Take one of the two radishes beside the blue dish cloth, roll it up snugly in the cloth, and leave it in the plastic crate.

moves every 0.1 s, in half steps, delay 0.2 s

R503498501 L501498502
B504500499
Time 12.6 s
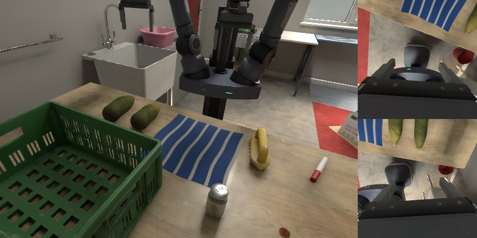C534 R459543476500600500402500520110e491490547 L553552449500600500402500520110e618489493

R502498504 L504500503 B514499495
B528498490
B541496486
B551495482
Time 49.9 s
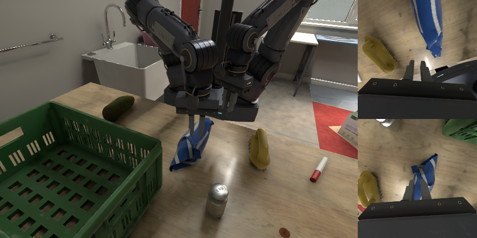C534 R517594368508600497402508515014e471516434 L548588396500600500436501577015e602489437

R490510564494528476500 L588472447499476498500
R508510554495526478500 L587472450499476498500
R521510548495526478500 L586472448500478500500
R519508533496518484500 L588472445500478500500
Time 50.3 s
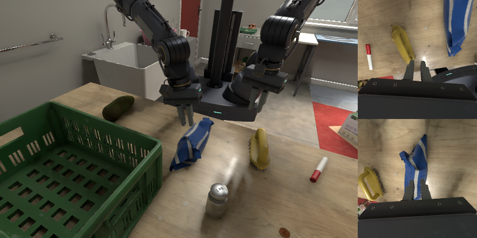C534 R512596383524596489410527534014e457510450 L567581384500600500424500564015e611489441

R507502514 L586472448499478498500
L558480465499484498500
R499498503500500500500 L525492487
hold
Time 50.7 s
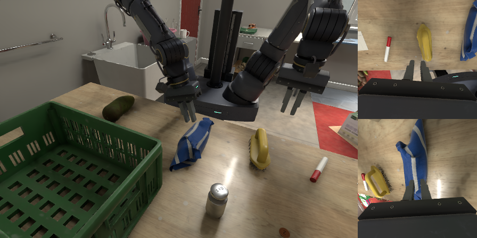C534 R515597389533593482418537544014e455507456 L586575372500600500414500551015e614490441

hold
R500500500
hold
hold
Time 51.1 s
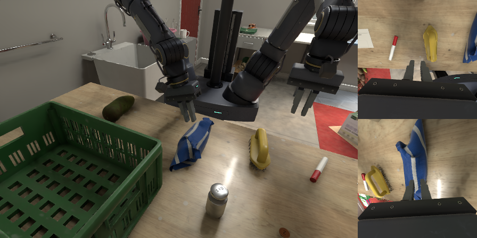C534 R515597390533593482418537544014e455507457 L589574371500600500412500548015e614490441

L496498502
hold
hold
hold
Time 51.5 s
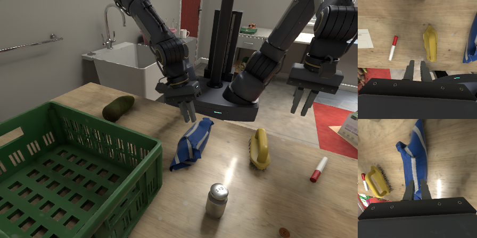C534 R515598389533593483418537544014e455507456 L589574371501600500412501548015e614490441

R503506501500500500540
R506512499500500500540
R506516499500500500540
R506516499500500500540
R508522498500500500540
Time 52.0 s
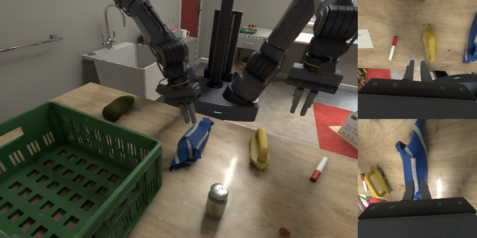C534 R516599389533593483418537544014e455508455 L589574371501600500412501548015e614490441

R512528496500500500540
R513538495500500500540
R517542493498500501540
R515542494498500501540
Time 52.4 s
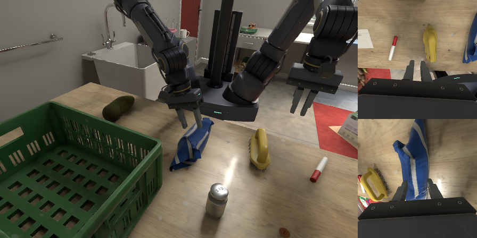C534 R518604388533593483418537544054e456510451 L589574371501600500412501548015e614490441

R512532496500500500538
R506518499
hold
hold
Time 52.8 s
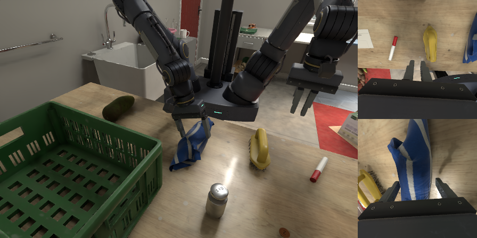C534 R521613387533593483418537544095e459513444 L589574370501600500412501548015e614490441

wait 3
R501500502500500500460
R501500502500500500460
R499498503500500500460
hold
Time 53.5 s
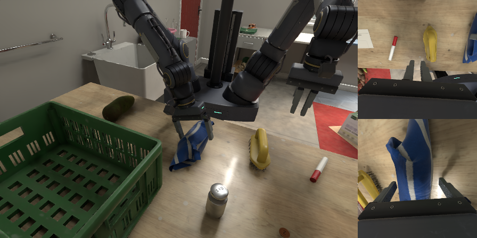C534 R521614386533593483418537544106e459513444 L589574370501600500412501548015e614490441

R501498502500500500460
R500500500500500500460
R500500500498500501460
R499500503497500499490
